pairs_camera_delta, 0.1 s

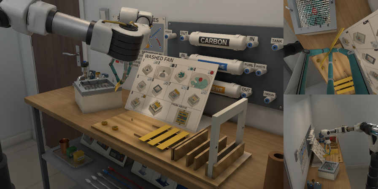R -94 -59 1263, -13 90 41, 97 21 -15, 0, tips 0 -10 198, 4 1 199, -4 1 199. Base. Camera 513, -1 -95 -32

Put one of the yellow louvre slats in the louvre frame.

position x=-35 y=-38 z=+57 rotation rx=+0.6 ry=-12.6 rz=-4.4 grip=+8 thumb thumb_x=+0 thumb_y=+11 thumb_z=-4 index index_x=-17 index_y=-8 index_z=-8 middle middle_x=+18 middle_y=-9 middle_z=-8 | base forward=+0 left=+0 turn_left=+0.0
